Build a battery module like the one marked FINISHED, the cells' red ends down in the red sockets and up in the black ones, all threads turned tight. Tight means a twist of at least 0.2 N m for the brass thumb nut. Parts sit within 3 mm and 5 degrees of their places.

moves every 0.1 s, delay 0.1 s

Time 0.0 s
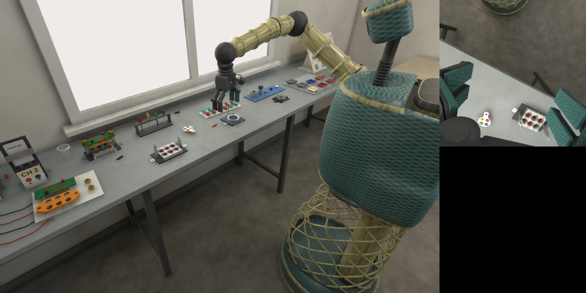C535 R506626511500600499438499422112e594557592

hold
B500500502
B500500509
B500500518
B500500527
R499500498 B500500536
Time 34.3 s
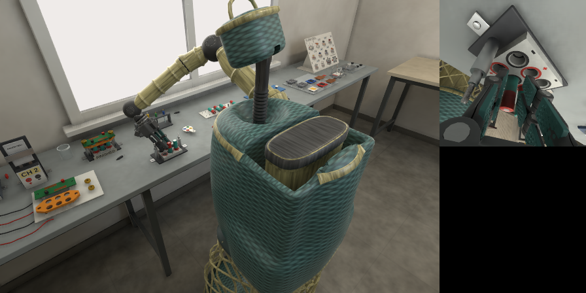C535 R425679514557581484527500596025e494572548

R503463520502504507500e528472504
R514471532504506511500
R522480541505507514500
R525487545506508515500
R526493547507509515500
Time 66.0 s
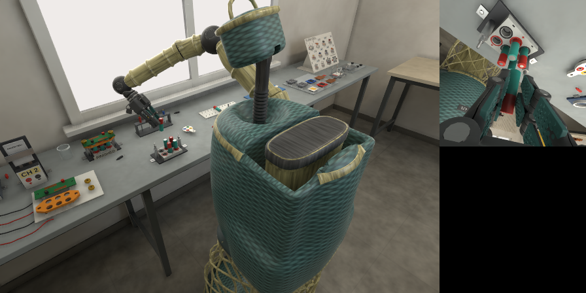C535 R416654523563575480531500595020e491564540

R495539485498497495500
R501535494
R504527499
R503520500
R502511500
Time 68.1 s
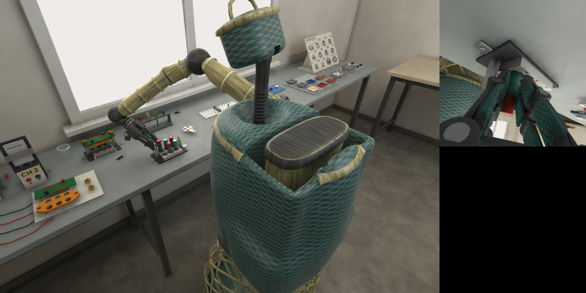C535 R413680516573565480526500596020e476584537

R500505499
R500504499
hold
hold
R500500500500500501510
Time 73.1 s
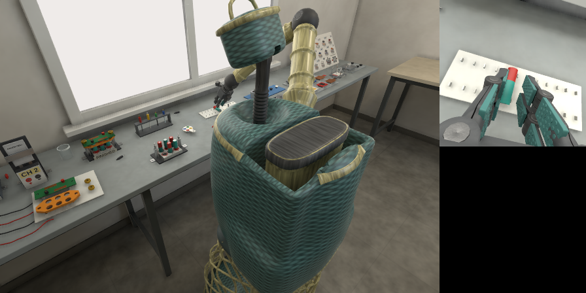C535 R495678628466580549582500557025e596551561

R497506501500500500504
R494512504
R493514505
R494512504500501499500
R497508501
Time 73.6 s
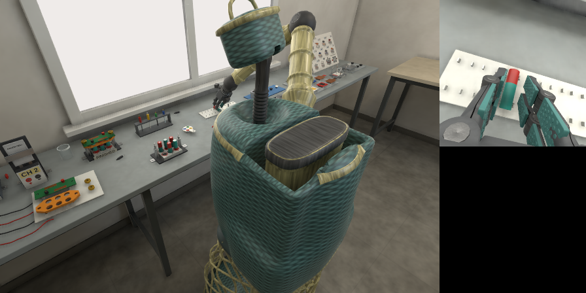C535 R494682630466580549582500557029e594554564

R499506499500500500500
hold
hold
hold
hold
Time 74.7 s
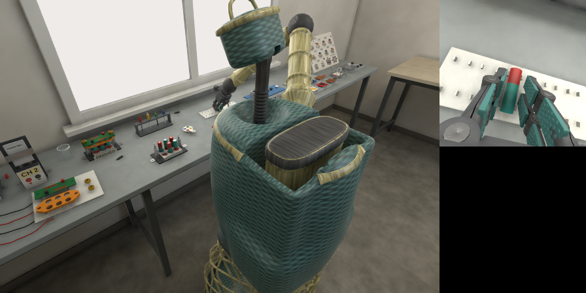C535 R493685630466580549582500557029e593557566

hold
hold
hold
R500494499
R500484499
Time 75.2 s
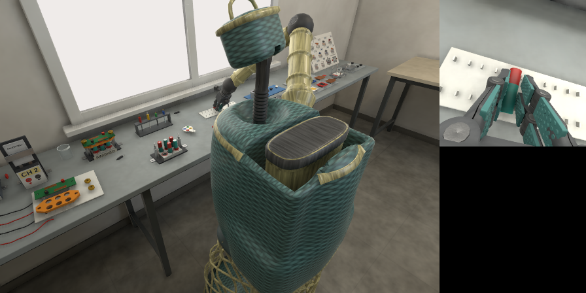C535 R493685630466580549582500557020e593556565

R499472497499498499500
R497461492498495497500e490464473
R494458487497492496500e502473477
R493466484496489495500e519493491
R492474483495488494500e534514505
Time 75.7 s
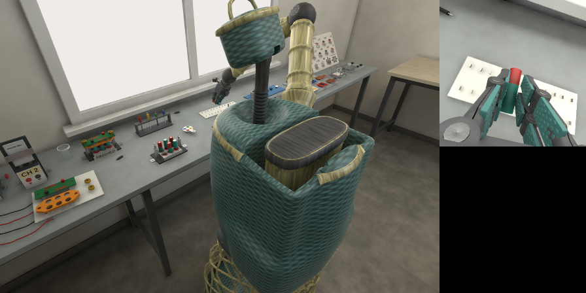C535 R492669627466583545578499562020e592544556

R491476481494486493500e534522509
R488473473493481491500
R483471463494477488500
R480475457496475486500
R479482454499475485500
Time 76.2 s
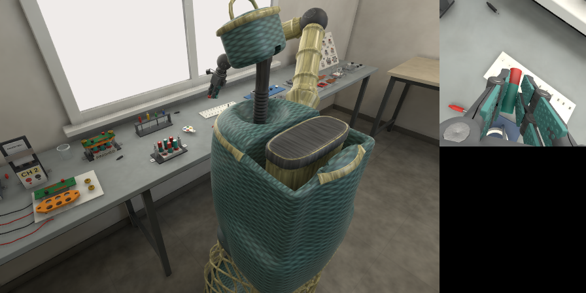C535 R486654614468591525555496584020e604550558

R479490452502475484500
R478495450504476484500
R477498450506477484500
R477499451506477484500e452477486
R477499451506477484500
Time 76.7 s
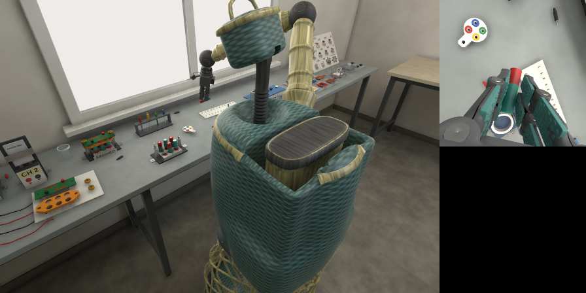C535 R473649589487597519509482598020e588542555

R477500451507477484500
R477500451507477484500
R477499451506478485500
R477499452506478485500
R478499452507477485500
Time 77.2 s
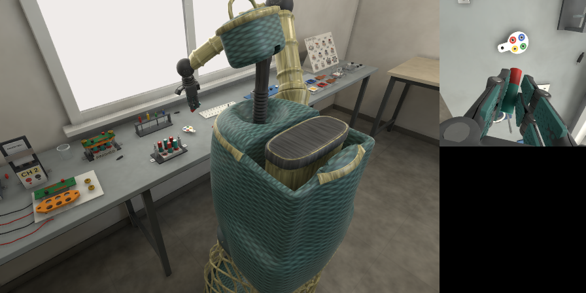C535 R460649563506595530461475588020e560532545

R477499452507477485500
R477499451507478485500e450491467
R477500451507478484500e450493464
R477500452507478485500e453496464
R477500452507477485500e455498463
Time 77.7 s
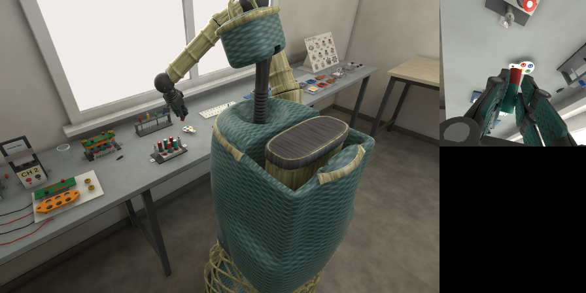C535 R447649536517586547422483560020e532526529

R478502454508477487500e457499462
R478506454509477489500e459500459
R478510456511478492500
R480514461511479495500
R483519467510481497500e468509468
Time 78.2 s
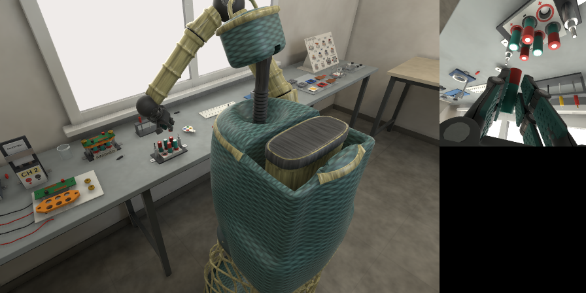C535 R434651511512573567402498519020e507526507

R486529475509483499500e465521488
R489537482507487500500e462534509
R493538493504493500500e468536519
R497534501e476535526
R500525503e484530527
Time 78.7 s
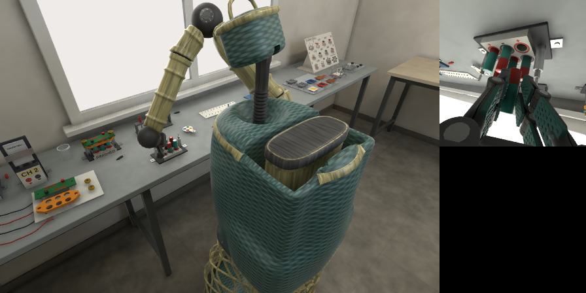C535 R426668499494562578400501492020e488539504

R501517503e490519516
Re495508506
R500501500
hold
hold
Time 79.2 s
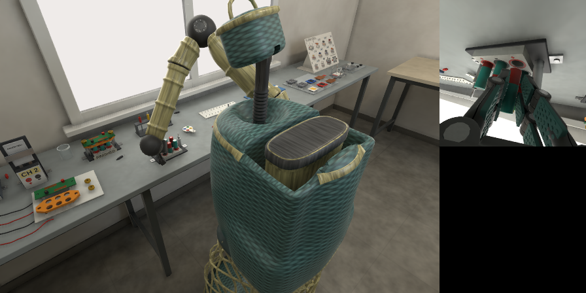C535 R426676500494562578400501492020e483548511

R500500500
hold
R501502500
R501504501
R501506500
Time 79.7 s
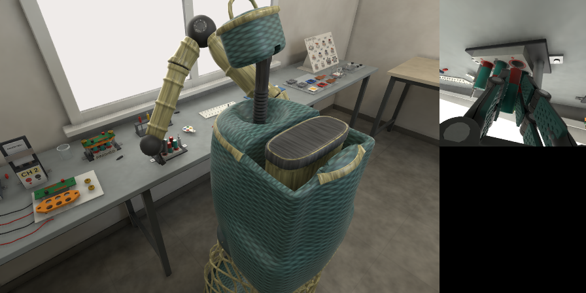C535 R427676500494562578400501492020e483548511

R501507499
R500507499e496507502
R500506500e496510509
R500506500e496512513
R501507500500500500500e497514515
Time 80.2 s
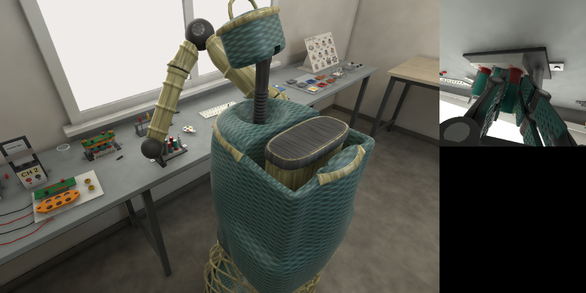C535 R427679501494561579400500492020e481551513

R501506500500500500500e498511511
R501504500
hold
R500501500
hold
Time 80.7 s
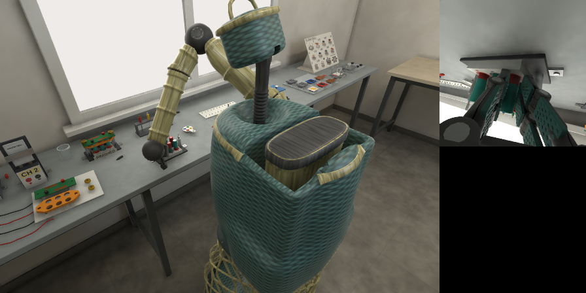C535 R427682501493561579400500492020e480556517

hold
R501500500500500500510
R501500500500500500505
hold
hold
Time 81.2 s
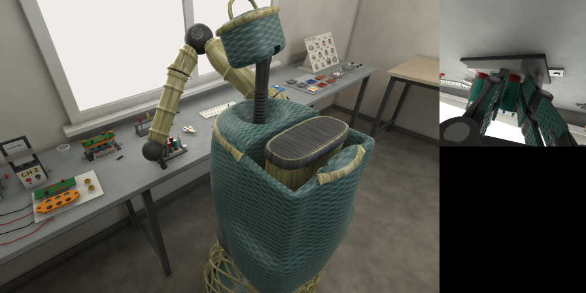C535 R427682501494562579400500492027e480556517

R500497499
R500488497
R500477495499501500500
R500467495497503500500
R500464498494506501500
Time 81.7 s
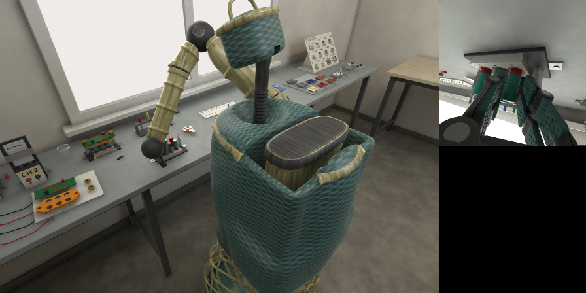C535 R427677499494562578400500492025e483552517

R498473506491510501500
R497485512488513501500
R496493515487513502500
R496496515487513502500
R497495515487514502500
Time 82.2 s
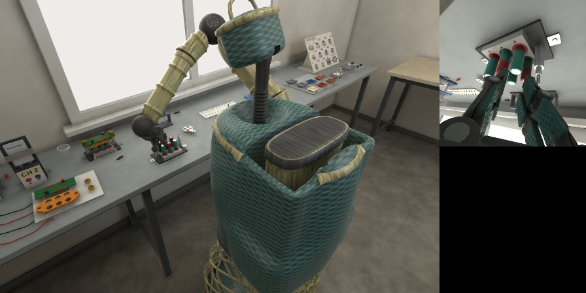C535 R426665503505575566401498511025e495549529

R497495514488514502500
R496496514488513502500
R496496514488513503500
R496495515488513505500
R496495515488513506500
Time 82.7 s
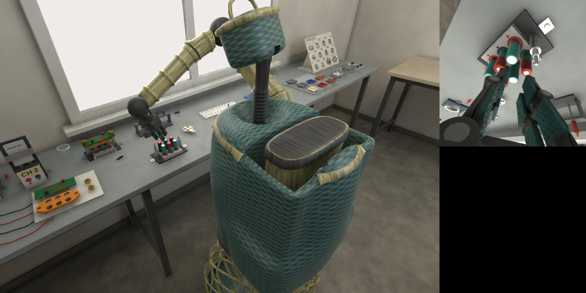C535 R424662511516589543407498537025e505555544

R496495515488513506500
R496495515489513507500
R495495514490513508500
R496495514490513507500
R495496514489513507500
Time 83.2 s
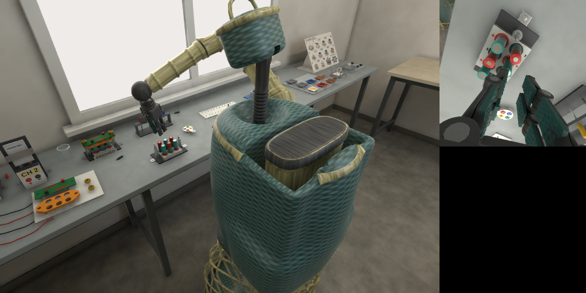C535 R422659519511597520419497559025e517561557

R495496514490513507500
R496498512492511506500
R497501508493508505500
R498505505496505503500
R499508503498503502500
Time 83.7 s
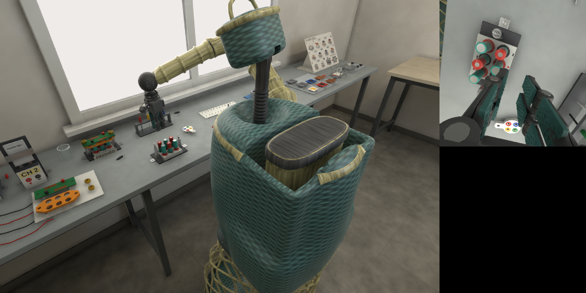C535 R420658526502600502434500575025e527567566

R500506500
hold
hold
hold
B500500501
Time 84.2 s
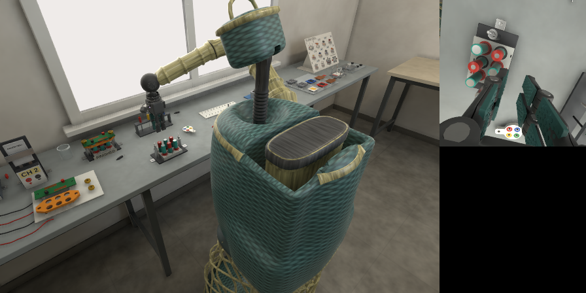C535 R420660527500600500436500577025e528569567

B500500510
B500500525
R498500499 B500500540
B500500552
R499500498 B500500561
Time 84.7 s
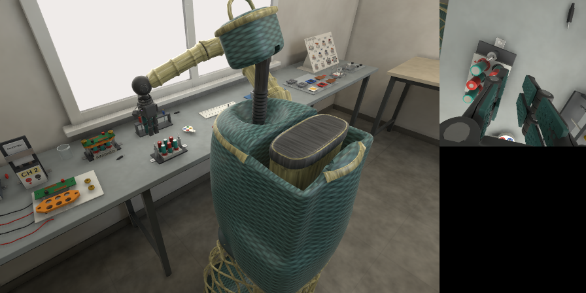C535 R407660513500600500428500570025e511569565

B500500568
B500500571
R499500499500499500500 B500500570
B500500564
R501499500500500500500 B500500556
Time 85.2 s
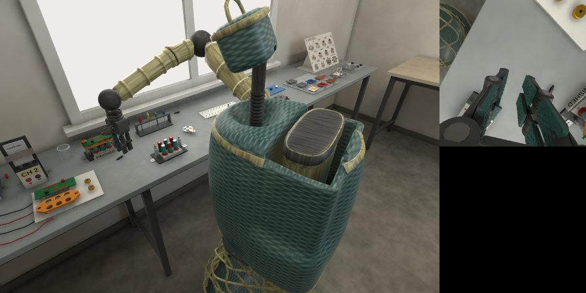C535 R387660479500600500413500550025e479569556

R501499501 B500500546
B500500532
R501500501 B500500517
R501500502
R501499502
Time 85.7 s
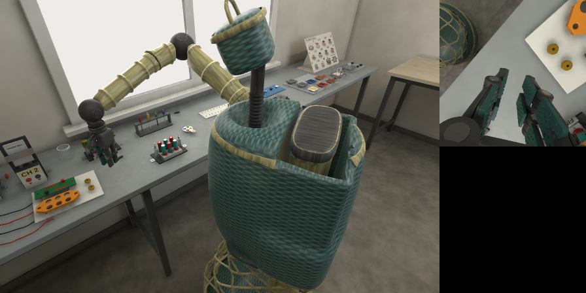C535 R380660460500600500408500539025e458569545

hold
hold
R499499499500500500540
R497493498500501500540
R492488494500503500540
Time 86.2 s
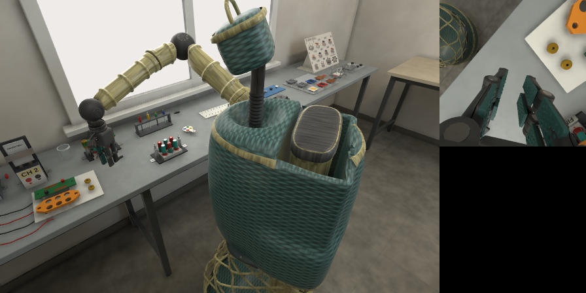C535 R380660461500600500408500539035e459569546

R479491485500506500534
R467499477500510500500
R460507472500512500500
R458509472500513500500
R457510471500513501500
